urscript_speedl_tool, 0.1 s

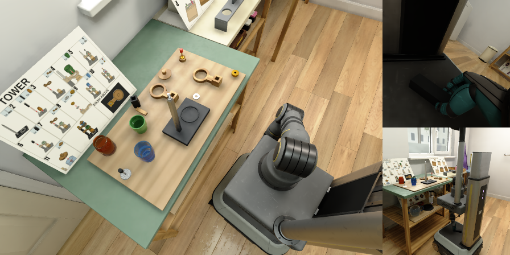R 272 1221 186, 29 96 -4, -17 0 -99, 21, tips 13 22 104, 17 55 105, 3 56 105. Base. Camera 1486, -7 90 43, 100 8 0

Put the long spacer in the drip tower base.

speedl(in_tool([0.007, 0.001, -0.023, 0.00, 0.00, 0.00]), a=5)
rq_move(237)
set_thumb([0.000, 0.000, 0.000])
set_index([0.000, 0.000, 0.000])
set_middle([0.000, 0.000, 0.000])
set_base([0.000, 0.000, 0.00])
